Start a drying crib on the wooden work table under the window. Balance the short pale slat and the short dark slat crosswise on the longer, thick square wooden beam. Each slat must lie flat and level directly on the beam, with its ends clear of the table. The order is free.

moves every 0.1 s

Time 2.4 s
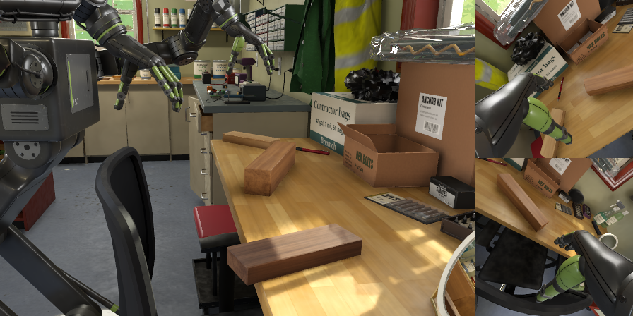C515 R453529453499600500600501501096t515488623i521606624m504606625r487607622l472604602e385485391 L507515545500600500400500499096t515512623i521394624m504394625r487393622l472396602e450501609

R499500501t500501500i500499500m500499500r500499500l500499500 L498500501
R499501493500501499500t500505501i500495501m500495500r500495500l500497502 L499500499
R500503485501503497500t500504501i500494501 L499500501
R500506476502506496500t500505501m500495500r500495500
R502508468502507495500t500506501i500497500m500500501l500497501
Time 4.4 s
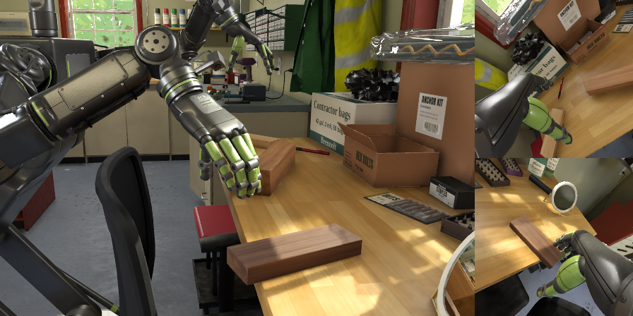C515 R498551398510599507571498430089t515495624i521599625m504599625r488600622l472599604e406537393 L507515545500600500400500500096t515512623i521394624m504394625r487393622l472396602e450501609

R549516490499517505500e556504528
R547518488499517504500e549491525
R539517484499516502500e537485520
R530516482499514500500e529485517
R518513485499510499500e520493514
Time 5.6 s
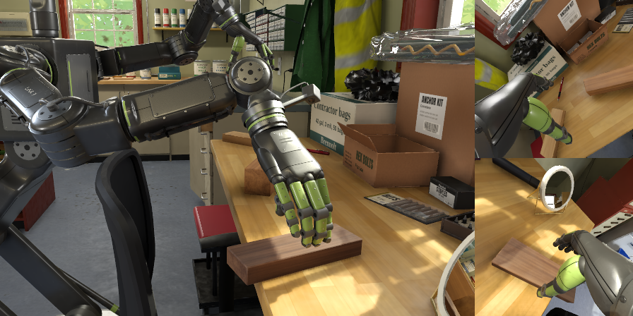C515 R522563389506600503546500411089t515495624i521599625m504599625r488600622l472599604e431532406 L507515545500600500400500500096t515512623i521394624m504394625r487393622l472396602e450501609

R497499502
R496499503
hold
hold
hold
R501507503
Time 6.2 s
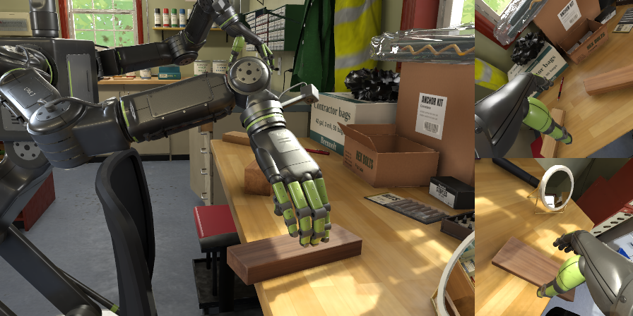C515 R522563389506600503546500411089t515495624i521599625m504599625r488600622l472599604e431532406 L507515545500600500400500500096t515512623i521394624m504394625r487393622l472396602e450501609

R503516504500499500500
R502522504
R499522502
R498518501500500499500
R498511501
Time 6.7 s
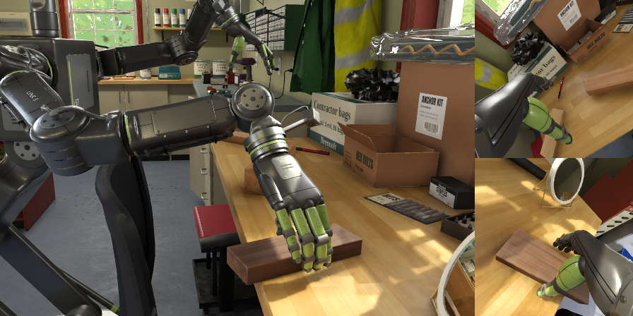C515 R523573390506600503547500412089t515495624i521599625m504599625r488600622l472599604e430536407 L508515545500600500400500500096t515512623i521394624m504394625r487393622l472396602e450501609

R498505501
hold
hold
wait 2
R498499502t500506500i500494500m500494500r500494500l501485505
Rt500512500i500488500m500488500r500488500l501483505
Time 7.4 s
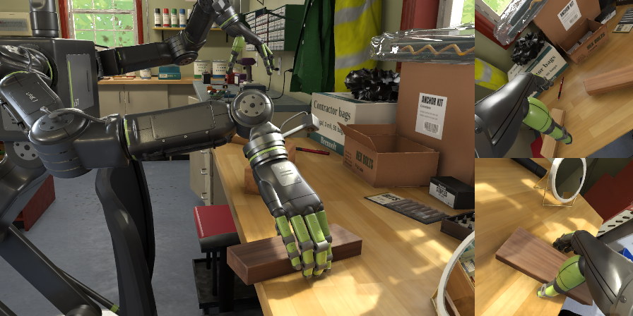C515 R523575390506600503547500412087t515496625i521597626m504598625r488599622l472597606e430536407 L507515545500600500400500500096t515512623i521394624m504394625r487393622l472396602e450501609

Ri500489500m500488500r500488500
Rt500510500i500489500m500488500r500488500l500494501
Rt500502500i500499500m500500499r500495500l500503500
R498499501t501518499i500493500m500498499
Rt502536495i500485499m500495499
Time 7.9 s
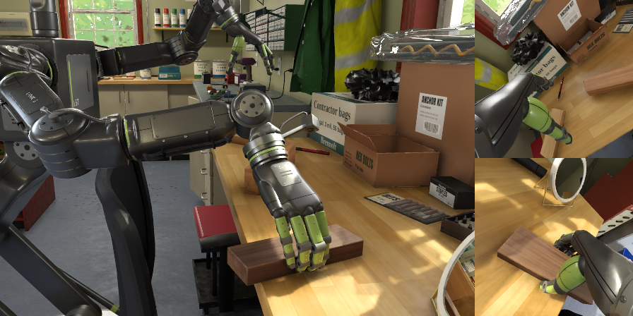C515 R523575390506600503547500412065t515506625i521586626m504586625r488585622l472585609e430536407 L508515545500600500400500500096t515512623i521394624m504394625r487393622l472396602e450501609

Rt503544490i499478498m500490499r500494499l500499500
Rt502541491r500492499
Rt503544487i499471495m500484497l500498500
R498497502r501492500l500498500
R498489504500501500500r501492500l500498500
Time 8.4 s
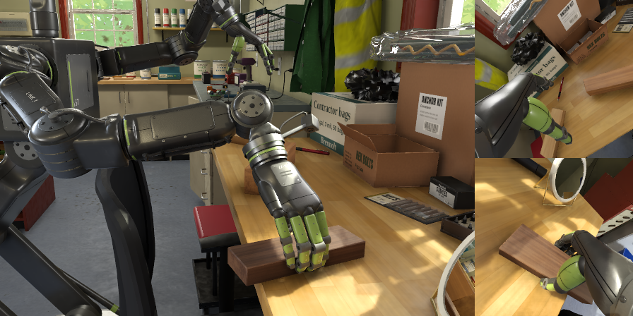C515 R523575390506600504547500412060t516511625i520586626m503585625r487585621l472585609e430536407 L508515545500600500400500500096t515512623i521394624m504394625r487393622l472396602e450501609

R498478510500502500500t501543488i500473496m501486498l500498500
R497471525500506500500t500540489i500475496m501487498l500498500e512488507
R496470539500509500500t499536492i500479498m501489499e517484510
R496471548500512500500t499532494i500481498m501490499r500494499e519481513
R495476552500513500500t498529495i500484498m500491499r500495500e522478516
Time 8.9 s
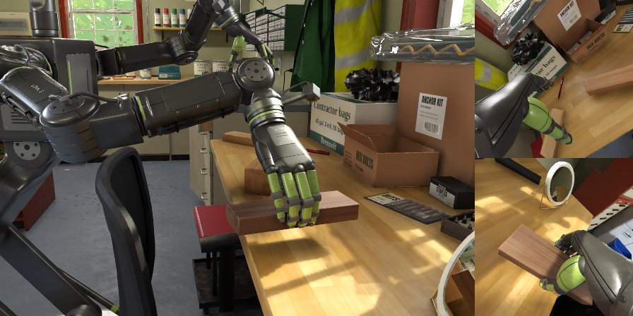C515 R522562404507600503535500406060t517509625i521585625m504585625r487584622l472583609e435529409 L507515545500600500400500500096t515512623i521394624m504394625r487393622l472396602e450501609

R495480554500513500500t498526496m500492499e522478519
R495481555500514500500t498525496i500485499e524477524
R495483555500514501500t499528496i500484499e525478529
R495485555500514501500t499534493i500481498m501491499r501495499e524477532
R495487556500514500500t500540491i500478497m501489498r501494499l500498500e523476535 Le504501492
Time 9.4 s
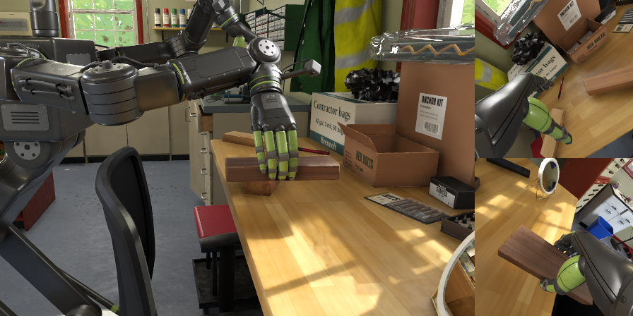C515 R520553433507600500510500400061t516509625i521584625m504584625r487584622l472583609e447517421 L508515545500600500400500500096t515512623i521394624m504394625r487393622l472396602e450501609

R495488556501514500500t501543489i500477497m501488498e521470538 Le504502492
R495489556501513500500i500476497e519467542
R494490555500514500500l500497500e516469547
R494494555500514500500e513476551
R495499553501514500500t500539491i499479497m500489498e511485554
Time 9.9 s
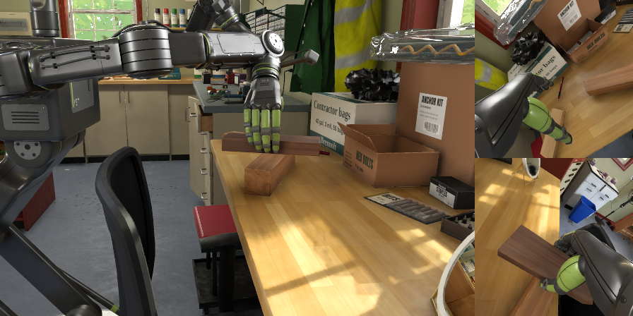C515 R518549463507600498483499401060t516509625i521584626m504584625r488584622l472583609e456501444 L508515545500600500400500500096t515512623i521394624m504394625r487393622l472396602e450501608

R495506544501511500500t500536492i499480497m500490498e509497546
R495513534500508500500t499534494i500482498m500491499r500495500e506507536
R497516519500505500500t499532494i500483498l500498500e503510522
R498514507t499531494i500484498m500492499e502507511
R498508501t499530495e501503505
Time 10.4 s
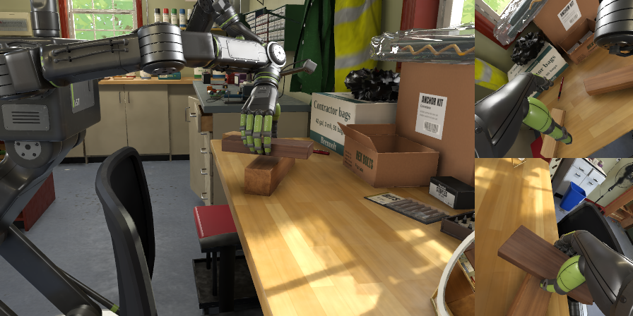C515 R517556477507600497470500405061t515508625i521584625m504584625r487583622l472582609e458500460 L508515545500600500400500500096t515512623i521394624m504394625r487393622l472396602e450501608

R497502501l500499501
Rt499532494i500483498
Rt499534494i500482498m501491499l501498501
Rt500536493l501498500
R497503501501499500500i500481498l501499500
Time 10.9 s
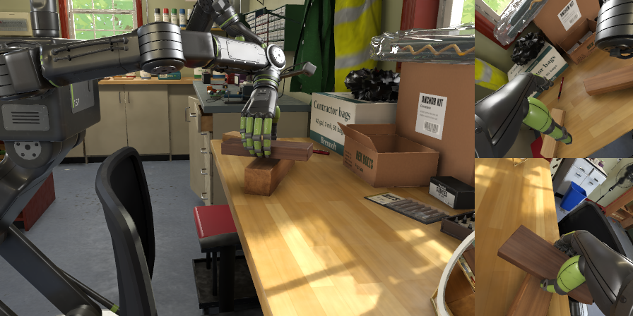C515 R517556477507600498470500405061t515508624i521584625m504584625r487584622l473583609e458500460 L508515545500600500400500500096t515512623i521394624m504394625r487393622l472396602e450501608

R496506502501498500500l500499500
R496507502
R497507502500499500500
R498506501
R498504501
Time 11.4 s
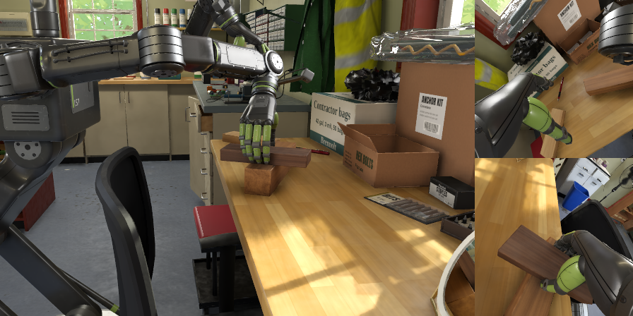C515 R516560478507600499473501404061t515509624i521584625m504584625r487584622l472583609e458502459 L508515545500600500400500500096t515512623i521394624m504394625r487393622l472396602e450501608

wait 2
Rt500518498i500490499m500495499r500497500l500499500
Rt500501500i499500500m500499500r500499500l499500500
R498500501t500498500i500502500m500502500r500502500l500501500
Rt500496500i500504500m500505500r500505500l500504500
R498499501t500490499i500511500m500511500r500511500l500511498
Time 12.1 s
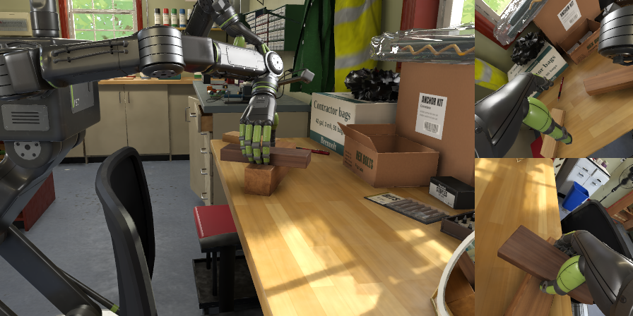C515 R516561478507600499473501404068t515505624i521587625m504587625r487587622l472586609e459502459 L508515545500600500400500500096t515512623i521394624m504394625r487393622l472396602e450501608

Rt500486499i500513500m500515500r500514500l500514496
Rt500490500m500510500
Rt500496500i500504500m500504500l500506498
R498498501t500501501 L498500503t500496501i500505501m500505500r500505500l500503502
R497489501 L499503508498497500500
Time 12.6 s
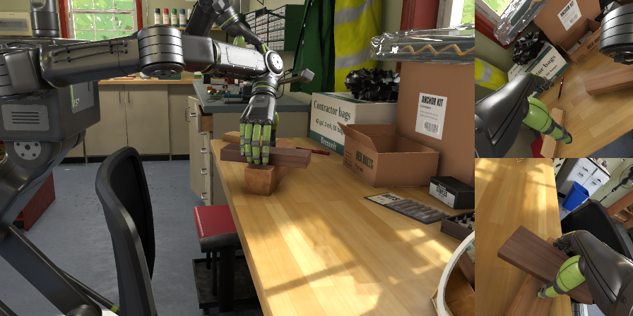C515 R516560478507600499472501404090t515494624i521599626m504599625r487599622l472599605e458502459 L507515545500600499400500499096t515510624i521397625m504396625r488396622l472397603e450501608

R495478500500498500500e498487499 L499507515497493500500i500506501m500505500r500505500l500503502
R485467497500494500500t500501500e492469487 L499513523495488499500t500495501i500502500m500501500r500504500l500503502
R474462492500490500500e485456475 L500519530494485499500t500487502i500506501m500502500
R463465487500487500500e477450468 L500523533493483498500t500494501i500502500
R456473485500484501500e472457463 L499525533493483498500t500489501i500506501m500504500
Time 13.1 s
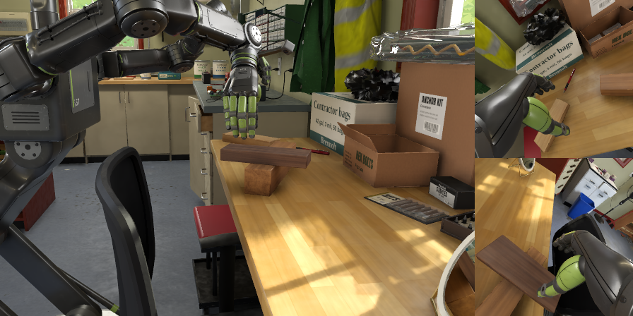C515 R504543473508600500489500401089t515495624i521599626m504599625r487599622l473598606e451482449 L508525559503599489404500474082t515499626i521404626m504400625r488401622l472401605e445508618

R453478483500482502500e471470458 L500529533493483498500t500506499i500497500m500501500
R452481483500481502500e471481456 L501531533493483497500
R452485483500482502500e470488456 L500534533494483497500i500496499
R452487483499482502500 L499536533494483497500
R453488484499481501500 L499538533494483496500e484516515
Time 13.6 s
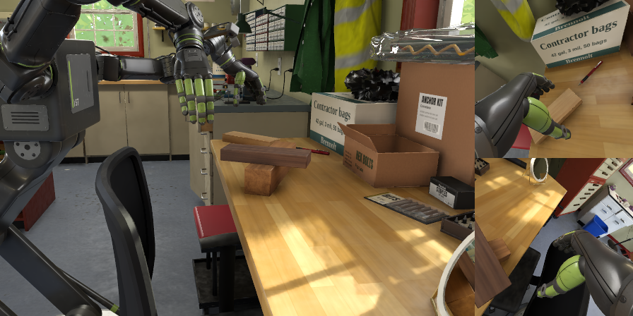C515 R479534463505600502523500403089t515495624i521599626m504599625r487599622l473598606e433469426 L509543576514597479417500444089t515505625i521401625m504401625r488401622l472401605e436519630

R454490484500481501500 L500538532494484495500e485515512
R458492485500483501500 L500536529495485496500
R465495488499486501500 L499532524496487496500
R476499493499491501500 L499525517498491497500
R485501497500495501500 L500517510499495499500
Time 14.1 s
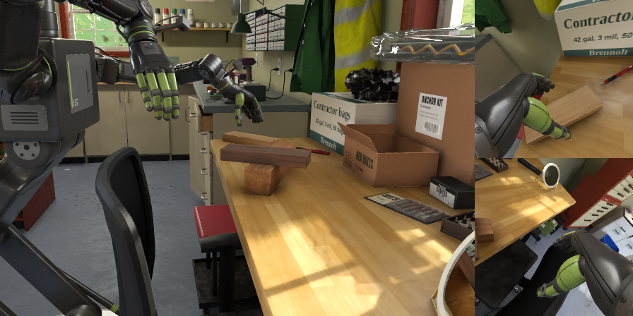C515 R460531456504600502547500412089t515495624i521599626m504599625r487599622l473598606e418471409 L510559588525594477432500427089t515505625i521401625m504401625r488401622l472401605e426526637

R493501499500497501500 L500509505
L499503502
hold
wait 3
L498499501
hold
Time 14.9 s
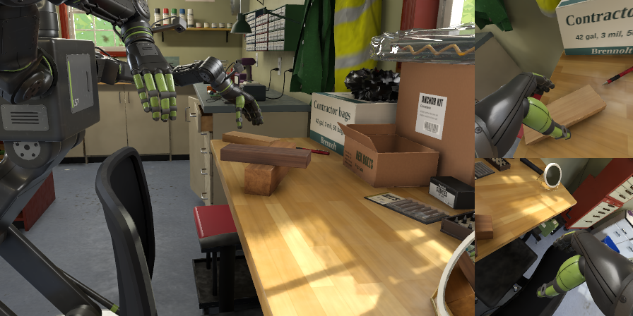C515 R460532455503600503549501413089t515495624i521599626m504599625r487599622l473598606e417472408 L510561588525594477432500426089t515505625i521401625m504401625r488401622l472401605e426527637

hold
L499500502
hold
L499502501
L498509500499500499500
L498517500
L498522501
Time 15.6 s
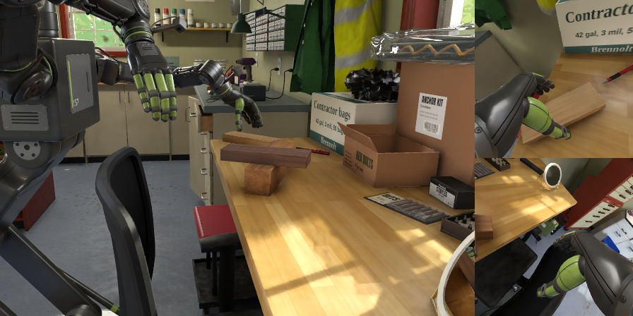C515 R460532455503600503549501413089t515495624i521599626m504599625r487599622l473598606e417472408 L510564588526594476432500426089t515505625i521401625m504401625r488401622l472401605e425529637

L499523501
L499518501
L499511501
L499505501
hold
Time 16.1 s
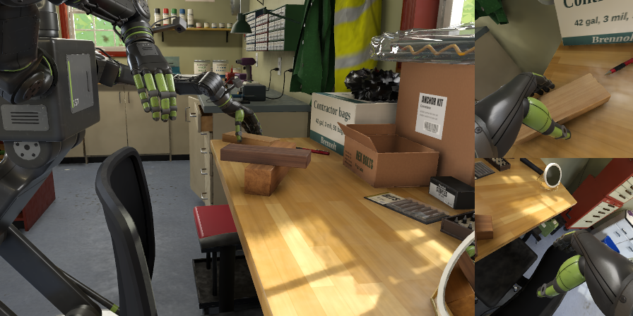C515 R460532455503600503549501413089t515495624i521599626m504599625r487599622l473598606e417472408 L510572588526594476432500426089t515505625i521401625m504401625r488401622l472401605e424532637

L499500501
hold
Lt500495500i500506500m500506500r500506500l500503501
Lt500489500i500512500m500512500r500512500l501508503
L499501501i500512500m500512500r500512500
Lt500491499i500512500m500512500r500512500l500512503
Lt500490500i500499500m500510500r500506500l500510502
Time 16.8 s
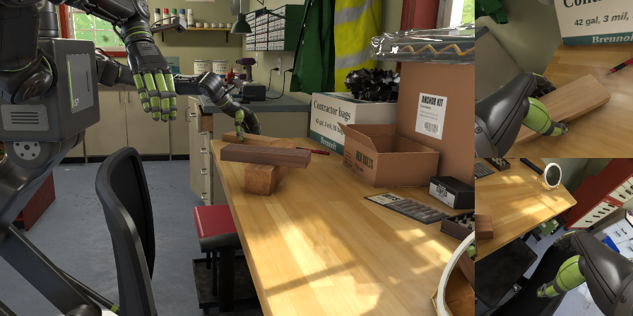C515 R460532455503600503549501413089t515495624i521599626m504599625r487599622l473598606e417472408 L510573588526594476432500426065t515494625i521414625m504414625r488414622l473410608e424532637

Lt500495500i500498500m500505500r500505500l500508501
Lt500492500i500505500m500501500r500501500
Lt501474497i500516499m500506499r500503500
Lt503457491i499524497m500511498r500505499
Lt503454488i499524496m500513497r500506499
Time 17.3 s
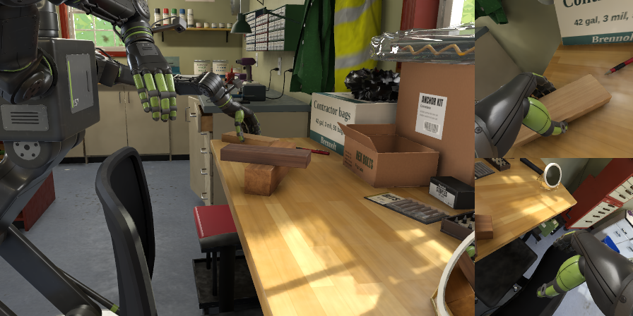C515 R460532455503600503549501413089t515495624i521599626m504599625r487599622l473598606e417472408 L510573588526594476432500426061t516492624i521415625m504416625r487417622l472417609e424532637

Lt503453487i499526496m500515497r500507499l500503500
L499498501l500504500
L499488501t502454487i500527496l500503500
L499476499500499500500t501456488i500526496
L501464491500498500500t500459490i500524497m501513498r501506500l501503500e518486490
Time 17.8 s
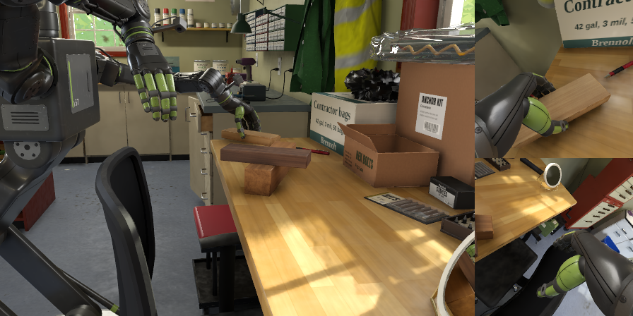C515 R460532455503600503549501413089t515495624i521599626m504599625r487599622l473598606e417472408 L510568588526594477433500426060t517491625i520415625m503416625r487417621l472419609e425531637

L504457482500497500500t499464492i500521497m501512498r501505500l501502500
R498500501 L507458472500496500500t499467493i500519498m501511498
L509464462500495500500t498469494i500518498m501510498l500502500
L510472457500494500500t498471495i500517498r500504500
L511476454500493500500t498469495
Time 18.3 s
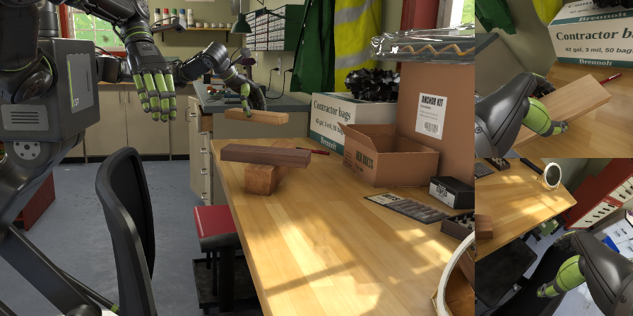C515 R459532455503600502549501413089t515495624i521599626m504599625r487599622l473598606e417472408 L514549573527594479438500421061t516492625i520416625m504417625r487418622l472419609e441524623

L512480452500493500500t499467494i500518498e536487446
L512484451500493499500t499465493r501505500e532486442
L511488450500493499500t500462492i500520498m500511498l500503500e527488439
L511491450499493500500t500459491i500521497m501512498e522487437
L512494449499493500500i500522497e517483435
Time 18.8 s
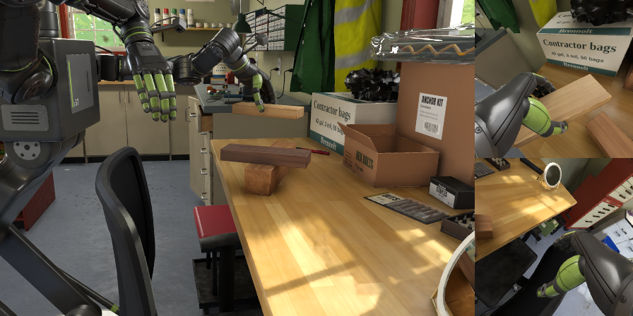C515 R459532455503600502549501413089t515495624i521599626m504599625r487599622l473598606e417472408 L522541543530594483451499413060t515492624i521416625m504417625r488418622l472419609e456517595

Re499504495 L512498449500493499500e511477434
L512505451500493499500e505481433
L510512455500493499500e499488434
L507522468500495499500e497494446
L504527481499497499500t500460491i500520497m500511498r500505499l500502501e496499463
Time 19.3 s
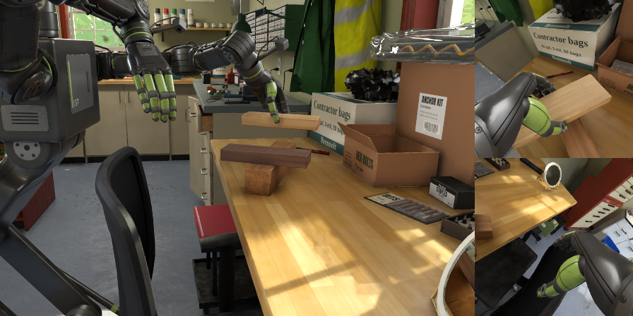C515 R459532455503600503549501413089t515495624i521599626m504599625r487599622l473598606e417472408 L528546518532594487462501408060t515492624i521416625m504417625r488418622l472419609e458509565

L501524494e498505478
L498516500
L497508502t500462492l500502500
hold
Lt500463493i500519498l500501500
